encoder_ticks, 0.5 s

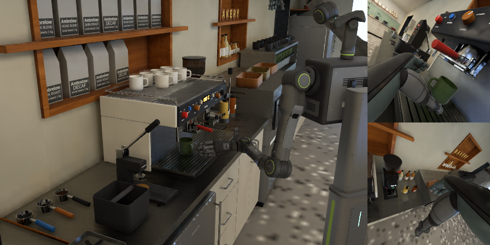R joints 130 11 21 15 -110 22, 699 8 883, 0 0 -100, 100 0 0, 114, tips 18 -13 147, 25 124 148, 5 125 149, -15 125 145, -33 123 122. L joints -12 13 107 -74 -81 153, 426 601 129, 68 69 -25, 63 -73 -27, 114, tips 18 12 147, 25 -124 148, 4 -123 149, -15 -124 145, -33 -122 123. Torso joints 935. Camera -1355 1319 892, 90 -31 -31, -32 -95 0
3524,2173,2285,2214,795,2298,114,18,-13,147,25,124,148,5,125,149,-15,125,145,-33,123,122,1915,2197,3261,1205,1128,3792,114,18,12,147,25,-124,148,4,-123,149,-15,-124,145,-33,-122,123,935

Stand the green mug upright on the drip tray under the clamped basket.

3527,2172,2276,2214,801,2298,114,18,-13,147,25,124,148,5,125,149,-15,125,145,-33,123,122,1859,2127,3323,1141,1156,3781,114,18,12,147,25,-123,148,4,-124,149,-15,-124,145,-33,-122,123,935
